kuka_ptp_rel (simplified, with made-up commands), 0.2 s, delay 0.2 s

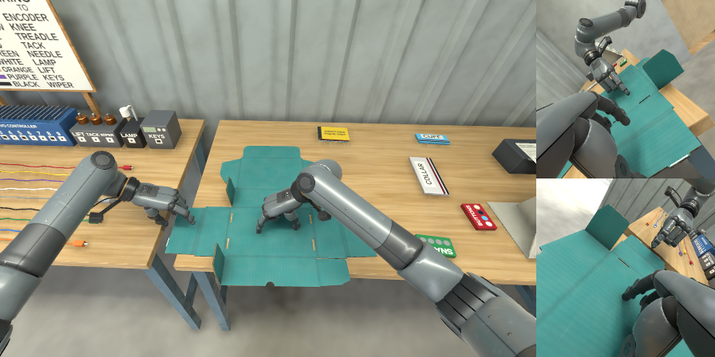R joints 32 28 -39 93 69 -72 -47, 529 -24 17, 0 2 -100, 0 100 2, 63, tips 18 -9 121, 28 97 126, 6 44 75, -13 40 67. L joints 20 45 -13 85 99 -83 -78, 533 252 42, 2 -27 -96, -2 96 -27, 46, tips 17 -4 123, 27 -90 125, 6 -44 75, -13 -40 67. Torso joints 650. Base. Head 0 46. Camera 129 0 626, 70 0 -72, 0 -100 0

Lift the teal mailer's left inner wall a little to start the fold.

R: PTP_REL {A1 -0.04, A2 0.03, A3 0.00, A4 0.09, A5 -0.02, A6 0.00, A7 0.03}
R: GRIP(47.6)
L: PTP_REL {A1 0.09, A2 -1.87, A3 1.14, A4 -3.55, A5 2.55, A6 -0.88, A7 -3.26}
L: GRIP(46.6)
